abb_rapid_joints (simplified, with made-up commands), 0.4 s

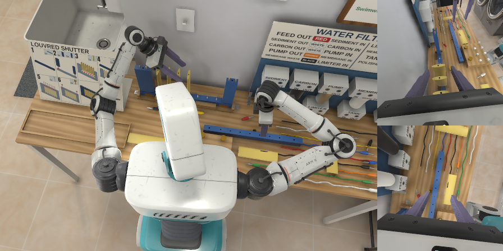R joints 92 66 -74 126 -82 112 -26, 343 -310 962, -2 -16 -99, -100 6 1, 70. L joints 71 19 -35 72 88 -102 -48, 542 46 1022, -6 -66 -75, -100 9 0, 70. Torso joints 306. Base. Camera -210 -33 2106, 42 2 -91, 7 -100 0
T_ROB_R: MoveAbsJ [92.3,65.8,-74.3,126.3,-82.1,112.4,-25.6], v10, fine, tool0;
T_ROB_R: g_MoveTo 69.7;
T_ROB_L: MoveAbsJ [71.0,19.0,-34.9,72.3,88.4,-102.1,-48.2], v10, fine, tool0;
T_ROB_L: g_MoveTo 69.7;
Set_torso [306.4];
Set_base [0.0,0.0,0.0];

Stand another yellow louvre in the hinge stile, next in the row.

T_ROB_R: MoveAbsJ [100.5,45.4,-102.2,131.3,-86.7,109.2,-0.1], v300, fine, tool0;
T_ROB_L: MoveAbsJ [69.0,33.1,-36.2,86.2,100.0,-101.6,-44.0], v200, fine, tool0;
Set_base [-0.1,0.0,0.0];
